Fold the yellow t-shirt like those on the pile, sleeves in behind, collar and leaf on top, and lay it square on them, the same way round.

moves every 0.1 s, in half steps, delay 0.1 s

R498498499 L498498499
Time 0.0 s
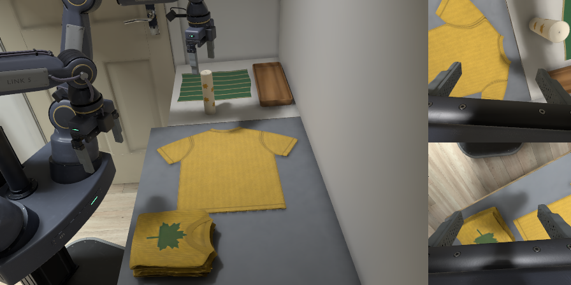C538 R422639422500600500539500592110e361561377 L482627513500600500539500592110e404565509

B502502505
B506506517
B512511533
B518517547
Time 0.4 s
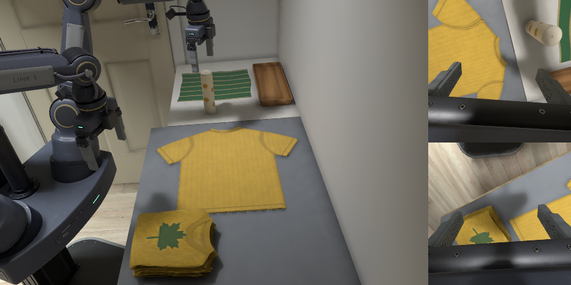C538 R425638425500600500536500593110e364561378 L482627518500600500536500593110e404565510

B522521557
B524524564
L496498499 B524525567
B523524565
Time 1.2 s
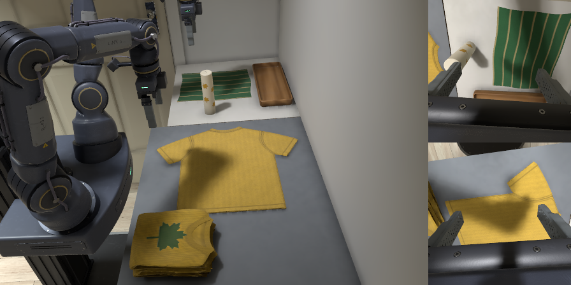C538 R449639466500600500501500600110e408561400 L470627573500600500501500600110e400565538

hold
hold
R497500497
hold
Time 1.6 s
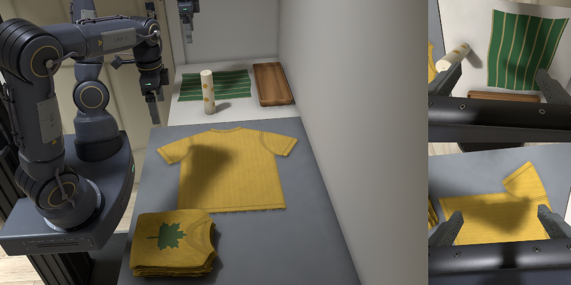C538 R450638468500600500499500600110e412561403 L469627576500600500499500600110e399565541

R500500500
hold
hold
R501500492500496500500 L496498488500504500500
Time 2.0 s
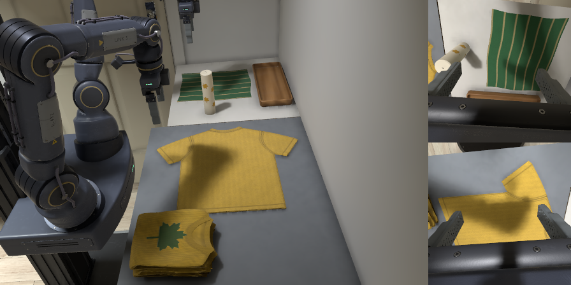C538 R450639469500600500499500600110e412561403 L469627576500600500499500600110e399565541

R501502485500492500500 L492498479500508500500
R502502480500490500500 L489498469500510500500
R504504476500488500460 L487498462500514500460
R506506470500482500460 L487500451500518500460
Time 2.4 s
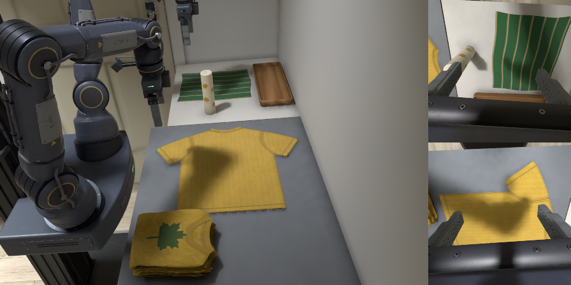C538 R451639465500600500493500600110e412561401 L468627571500600500505500600110e397565540

R507506465500478500460 L485502444500520500460
R509510459500476500460 L481502435500524500500
R510514457501474498460 L479504430500526500460
R510514457501472498460 L478506425500528500460
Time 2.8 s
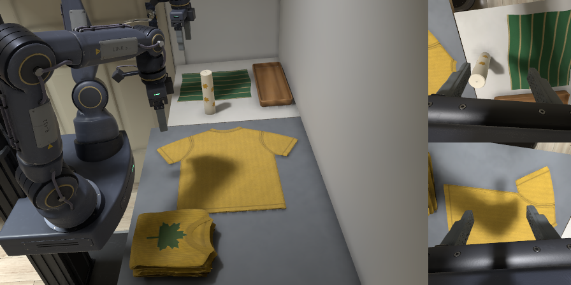C538 R453642458500600500476500597071e411561397 L464628558500600500522500598076e390563537

R508516456500472500467 L480508426500530500470
R509518459500472500500 L481508429500528500500
R509520461500470500500 L479510428498528499500
R508520463500470500500 L479512428498530499500
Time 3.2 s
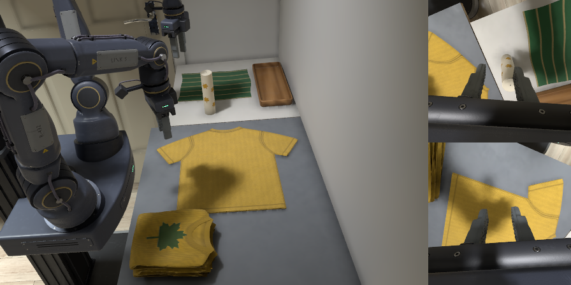C538 R456646449500600500455500589034e409562392 L460630542500600500543500590040e384563536

R507520465500472500500 L479516428500530500500
R507522465500472500500 L479522428500530500500
R508524469500472500500 L481526430498528499500
R507524471498470499500 L481532430498528499500
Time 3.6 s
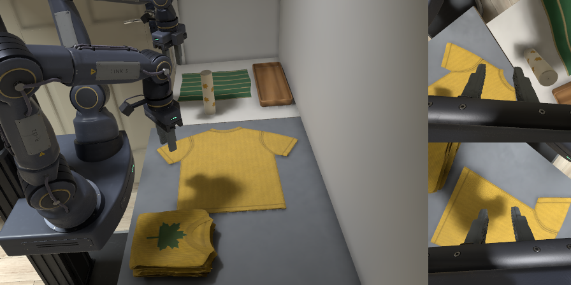C538 R458651441499600500436499577034e408562389 L456635527500600500562500578040e380563536

R507524473499470497500 L481538430500530500500
R506526475501472498500 L482542433500528500500
R506528475500472500500 L481544435500528500500
R504532474500470500500 L483548437500530500500
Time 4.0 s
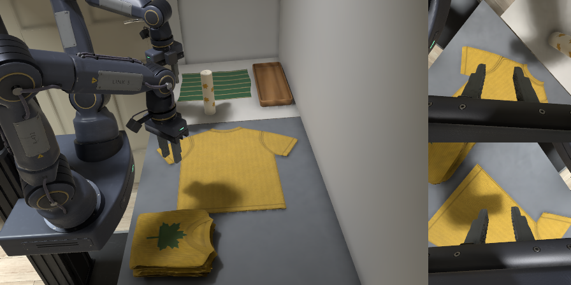C538 R460657435500600500421500561034e409563387 L453644512500600501578500563040e381563536

R506532475500470500500 L484548440498530499500
R506534477500472500500 L487548445498528499500
R505538478500472500500 L488550452500528500500
R504538480500472500500 L489552456500528500500
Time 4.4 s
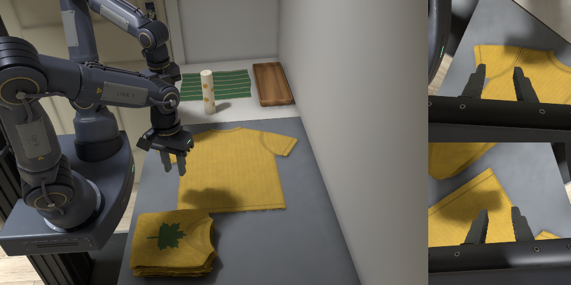C538 R462664430500600500409500541034e412563387 L450655499500600500590500544040e389563537

R504540480500470500500 L489558456498530499500
R504542482500472500500 L492560461498530499500
R504542482501474498500 L490562465500528500500
R502538486501476498500 L493558470500524500500
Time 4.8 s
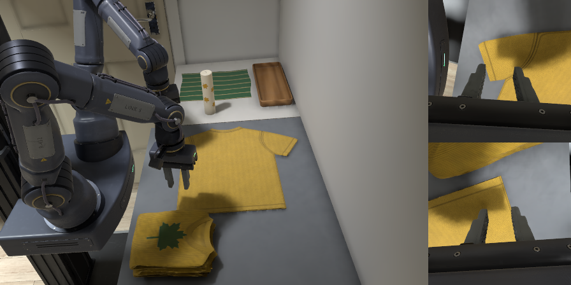C538 R463674426499600500402499520034e417565387 L448668490500600500598500522040e402564535

R502534488500478500500 L493554477500522500500
R501530492500480500500 L494548481498520499500
R500524494498484499500 L496540486498516499500
R499518496498488499500 L497530491500510500500
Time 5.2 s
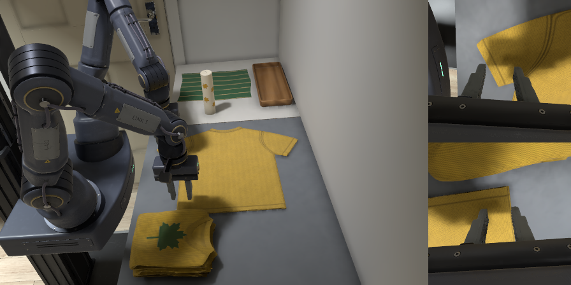C538 R464681423500600500400500504034e422567386 L447680485500600500600500506040e415566532

R501512498500492500500 L496520492500508500500
R498506499 L497510495
hold
hold
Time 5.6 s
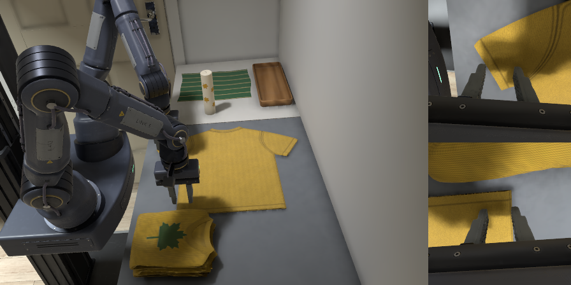C538 R464684423499600500400499499034e424568387 L447684483500600500600500501040e421568530

hold
hold
hold
R498498499
hold
L497498501
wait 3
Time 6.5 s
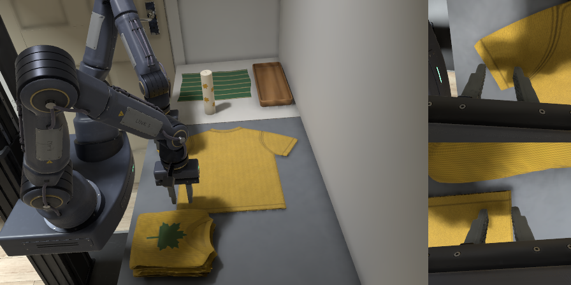C538 R464684423499600500400499499034e424568387 L447684484500600500600500501040e421568530

R499502502 L499504502
R501506503501498498500 L501508504
R501508503 L501508504
R499508502 L501508504501500498500
R499508502 L501510504
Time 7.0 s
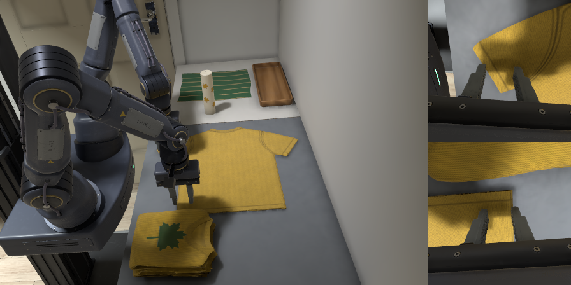C538 R464685423500600500400500499034e425568387 L447685484500600500600500501040e422568530

R499508502 L499510502
R499510502 L498510499
R498510499 L498510499
R498508499 L498508499
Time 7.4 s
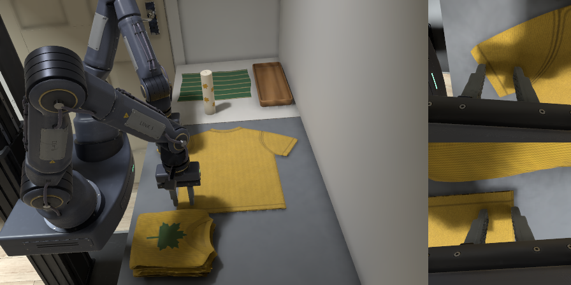C538 R465687424500600500400500499034e427569388 L447687485500600500600500501040e424569529

R498506499 L498506499
R498506499 L499506502
R498506499 L499506502
R500506500 L498506499
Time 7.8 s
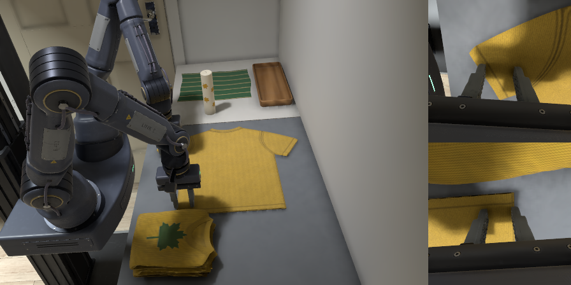C538 R464689424500600500400500499034e429570389 L448689485500600500600500501040e425569528

R500506500 L498506499
R499504502 L498506499
R498498499 L498498499
R498498499
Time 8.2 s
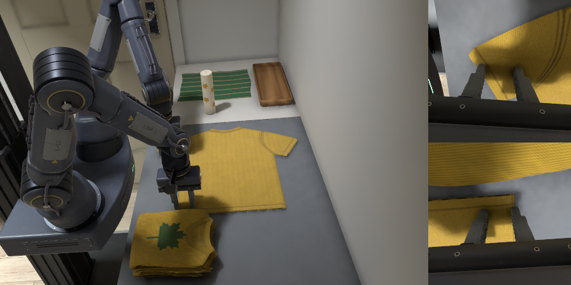C538 R465690424500600500400500499034e430570389 L448690485500600500600500501040e427570528

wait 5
R497502501 L497502501
hold
R498502499 L498502499
R498504499
hold
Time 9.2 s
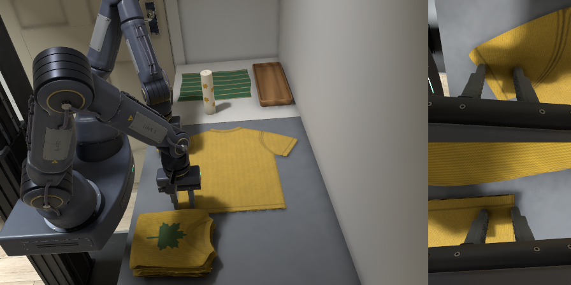C538 R465690424501600500400501499034e430570389 L447690485500600500600500501040e426570528

L499504502
hold
R498504499500500500495 L498504499500500500494
R500504500 L500502500
R502502501499500502490 L502502501500500500490
R502504501 L504504501
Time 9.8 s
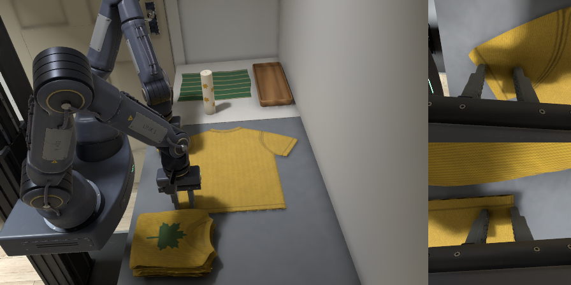C538 R465690424501600500400501499025e430570389 L448690485500600500600500501040e427570528

R500504500500500500497 L504504499501500498490
R503504499 L504502499501500498494
R503502499500500500497 L504502499500500500490
L506504502
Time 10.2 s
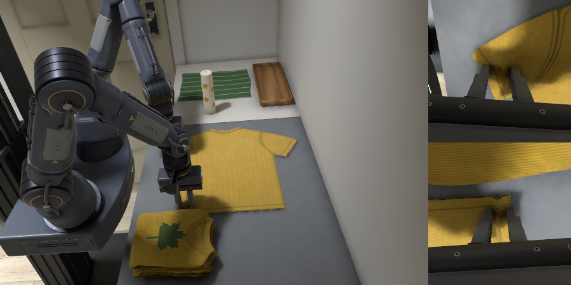C538 R466690424501600500400501499018e430571389 L449690485500600500600500501030e427570528

R500504500500500500496 L506502502501500498490
R502504501 L504502501501500498495
R502504501499500502496 L503504499500500500491
R503504499 L504504499
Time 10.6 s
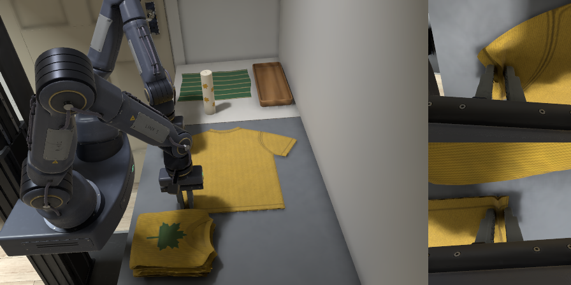C538 R466690424501600500400501499011e431571389 L450690485500600500600500501011e427570528

R503504499500500500497 L504502501500500500497
R503504499 L504502501
R502504501500500500497 L504504499501498498497
R503504499 L504504499
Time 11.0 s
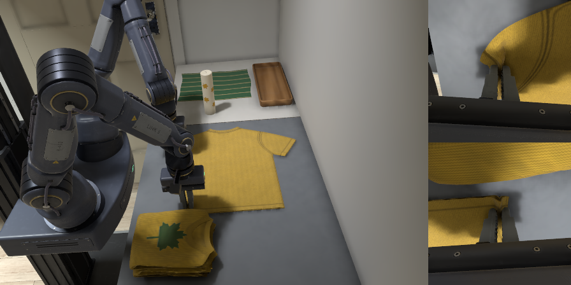C538 R467690424501600500400501499005e431571389 L451690485500600500600500501003e428571528

R503504499 L504502499
hold
hold
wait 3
R498500499 L502496501
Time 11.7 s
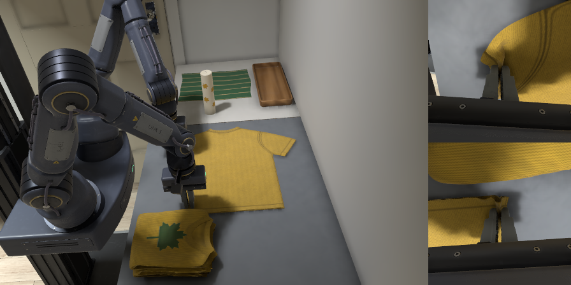C538 R468690424501600500400501499005e432571389 L452690485500600501600500501003e428571528

R498498499 L506490502
R500494500 L508482501
R500490500 L509476499
R500490500 L511472499
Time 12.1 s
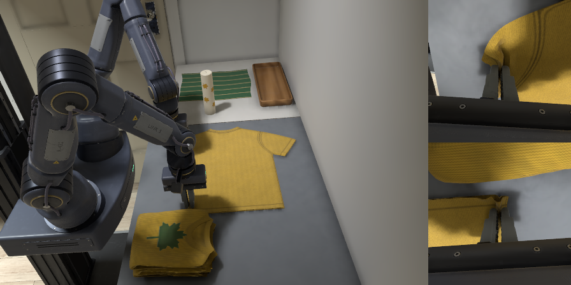C538 R468689424500600500400500499005e431571389 L453688485501600501600499501003e427570529

R501490498 L515470501499500502500
R503488499501500504500 L516468501498502506500
R504486499499500508500 L521466501499502508500
R506488500500500513500 L523468499501500511500
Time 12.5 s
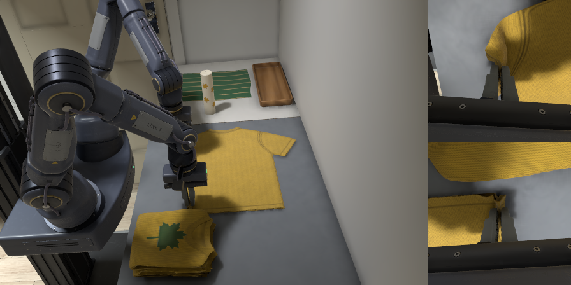C538 R469687424498600500400498499005e430571388 L457681485498600500600502501003e424569531

R506488500499500515500 L526470498499500515500
R506490500499500516500 L527474501499500516500
R506488500501500517500 L527474501501500517500
R508490501501500517500 L530474499501500515500
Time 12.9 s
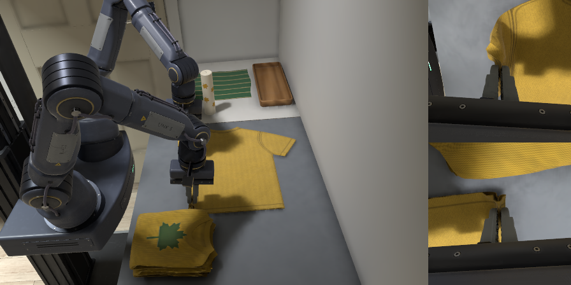C538 R471685424487599500401487499005e433573388 L463674485486599500599514501003e426571532

R508492501499500516500 L532476500499500515500
R508492501499500515500 L535476501499500516500
R508492501499500515500 L537478502501500517500
R508494501501500517500 L538494500501500515500
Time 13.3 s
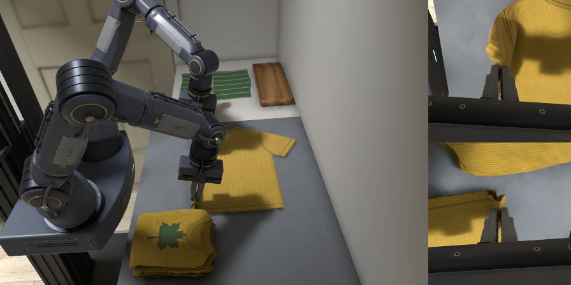C538 R473683424475597500403475499004e438576388 L471669485474597499597526501003e433575531

R508498501501500517500 L538510500499500515500
R509500499499500516500 L536518499499500516500
R508500501499500516500 L534520501501500517500
R508502501501500517500 L532520500501500515500
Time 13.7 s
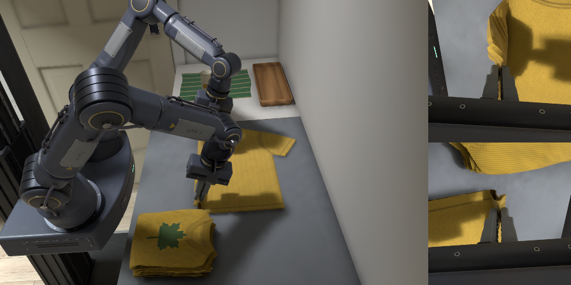C538 R475682424462593499407462499004e444580389 L480671485462592499592538500003e444582529

R506504500501500515500 L530520499499500515500
R506506500499500515500 L527522501499500515500
R506506500499500516500 L523524501501500515500
R504508499499500516500 L523528499501500517500
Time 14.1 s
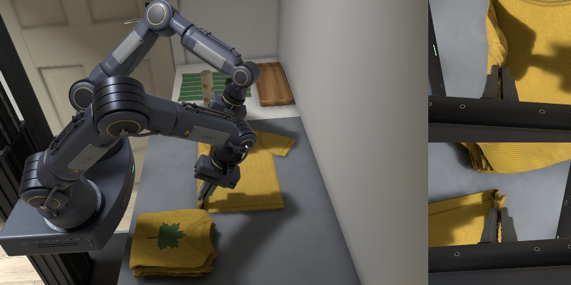C538 R477683424451587499413451499004e450586391 L486676485451587499587549501003e454592525

R504508499499500515500 L521528499499500516500
R503508499499500515500 L517528499500500513500
R500508500500500513500 L515526501501500511500
R500508500501500511500 L513522500499500510500
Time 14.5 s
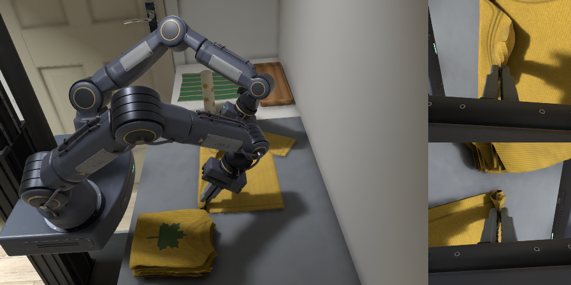C538 R478686424441581499419441499004e456592392 L491682485441581499581559501003e462603521

R500506500499500508500 L508520501499500508500
R500504500500500506500 L506516500500500506500
R500502500500500506500 L504512499501500504500
R498502499 L502506501
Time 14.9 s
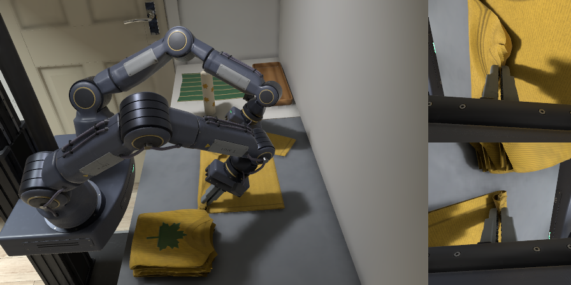C538 R479687424436577499423436499004e459596393 L494687485437577499577564500003e466610519

hold
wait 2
R497498501500500500510 L498498499500500500510
R497498501500500500506 L498498499500500500507
hold
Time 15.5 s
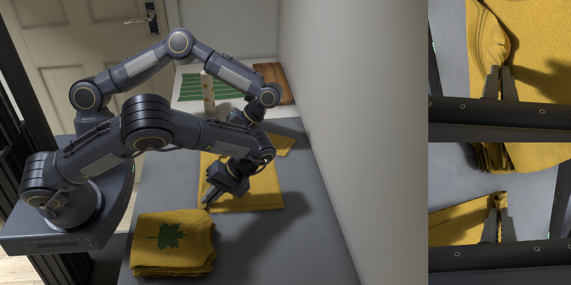C538 R479687424435576499424435499004e460597394 L494687485436577499577564501003e466612518

hold
hold
hold
R498500499501500498506 L497500501500500500508
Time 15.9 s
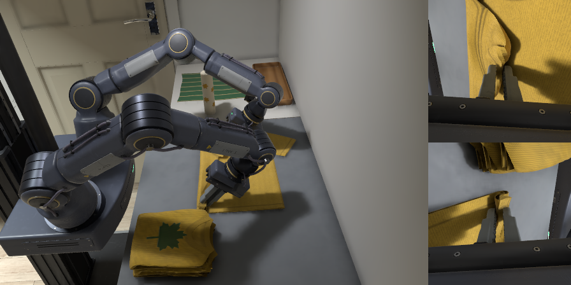C538 R479687424435576499424435499010e460597394 L494687485436577499577564501010e466612518

R498498499 L496498501
R494494500500500500512 L494494500500500500515
R494494500 L492492499
R494494500500500500509 L491492501500500500522
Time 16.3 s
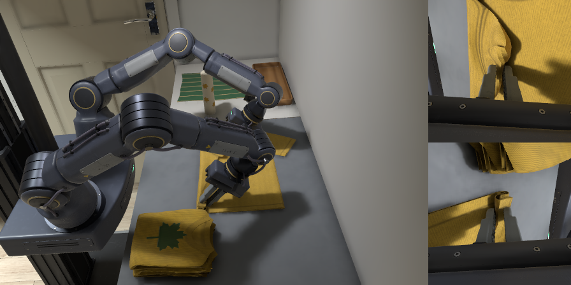C538 R478687424436577499423436499020e459597393 L493687485436577499577564501010e466611518

R492494499 L491494501
R491494501500500500506 L492494499500500500508
R493496502 L492494499
R494496500 L492494499
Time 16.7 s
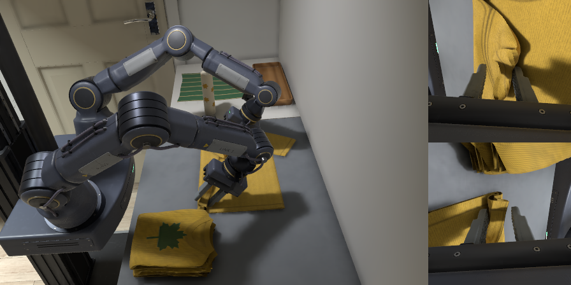C538 R477686424436576499424436499035e458596393 L492685485436577499577564500040e465609519

R494494500 L491494501
R494494500 L492494499
L496494501
hold
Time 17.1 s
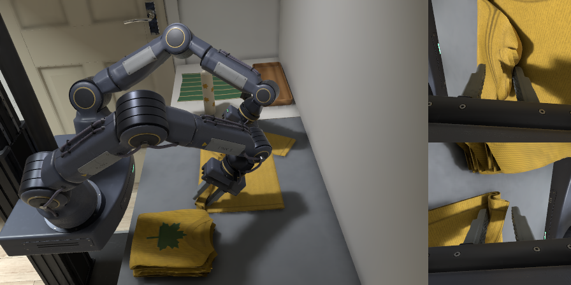C538 R476685424436576499424436499035e458595393 L491684485436577499577564500040e465608520

R498498499
hold
hold
R498500499500500487500 L496502501499500489500
R498500499499502477500 L495504503501500477500
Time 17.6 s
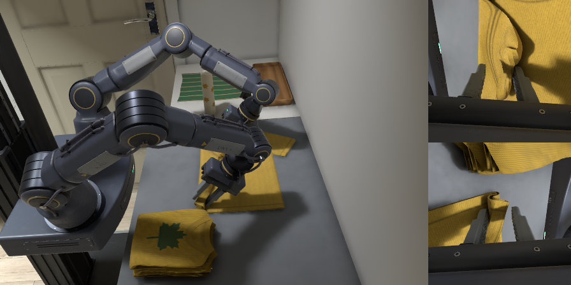C538 R476685424436577499423436499035e458595393 L491684485437577499577563500040e464608520

R494498498499502470500 L494500504501500471500
R496500494500500468500 L496502505500500468500
R497500495500500468500 L496504505500500468500
R497500495500500468500 L496504505500500468500
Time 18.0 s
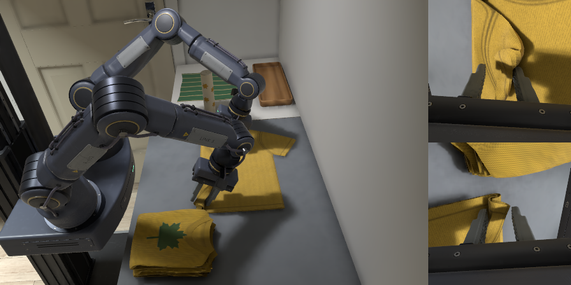C538 R475685423455589499411455499035e450586390 L490685486455589500589545501040e458598524

R497500497500500468500 L497504503500500468500
R497500497501500466500 L497504503501500466500
R499502497501500466500 L499506504501500466500
R501502498500500468500 L499506502500500468500
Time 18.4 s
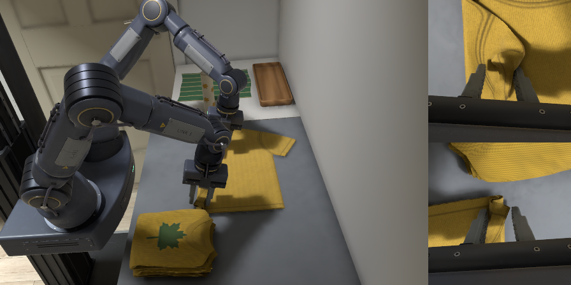C538 R475685422479598500402479499035e440578388 L489687487479598500598521501040e450588527

R503502499499500470500 L504504499499500470500
R504502499501500473500 L509502499499500472500
R511500499501500484500 L515502501499500483500
R516498501 L521500501
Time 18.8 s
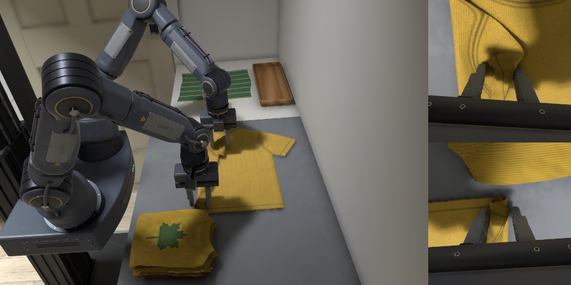C538 R476686422499600500400499499035e433572388 L491688487499600500600501501040e444582528

R518500502 L525500500
R516502501 L525498500
R517502499 L523498501
R517500499 L523498501
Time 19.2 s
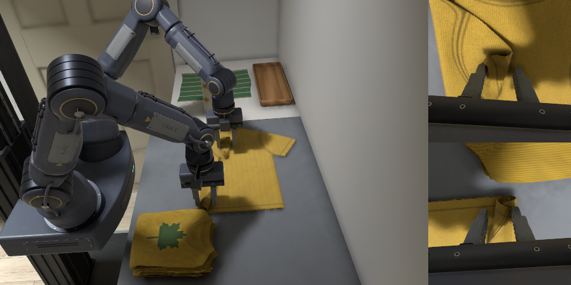C538 R480687422500600500400500499035e434573388 L496688487500600500600500501040e446584527

R517502499 L523500499
R517502499 L523500499
R517502499 L525498500
R518500502 L525498500
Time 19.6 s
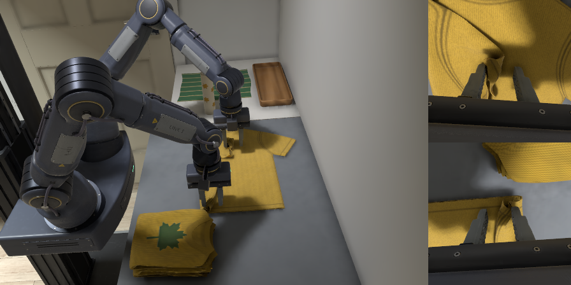C538 R485687422500600500400500499035e437575389 L502688487500600500600500501040e449586526

R518502502 L525500500
R517502499 L523498501
R517500499 L523498501
R517498499 L525498500
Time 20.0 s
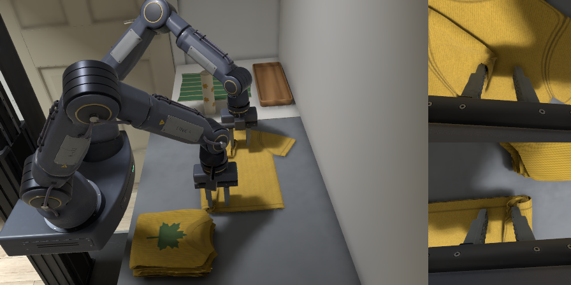C538 R489688422500600500400500499035e440577389 L508688487500600500600500501040e451589525

R517498499 L525500500
R519498500 L523500499
R518498502 L523498501
R516498501 L525498500
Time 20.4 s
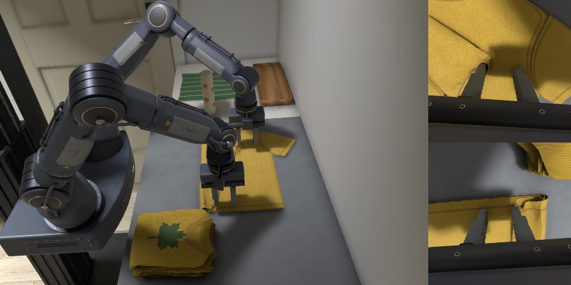C538 R493688422500600500400500499035e442579389 L514688487500600500600500501040e454592524

R517496499 L525494500
R521492501 L524490497
R520484502 L522484497
R520478502 L520478498
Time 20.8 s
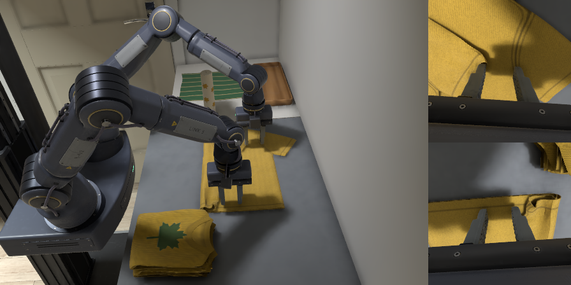C538 R498686422500600500400500499035e444580390 L519687487500600500600500501040e457595522

R518474502 L518474497
R516474503 L516474497
R508484501 L508484496
L501494498
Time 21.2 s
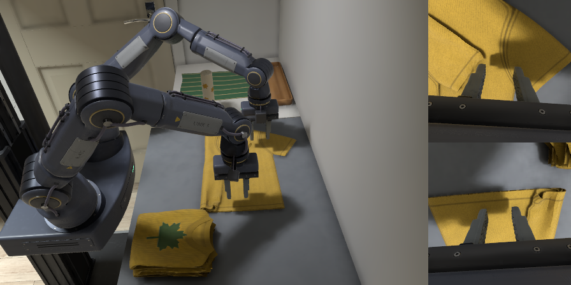C538 R502681423500600500400500500035e444580390 L523682486500600500600500501040e458596521

hold
R497498501
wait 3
R504500499 L504498501500504500500
R513500500 L510498501500508500500
R523500501 L519500500500514500500
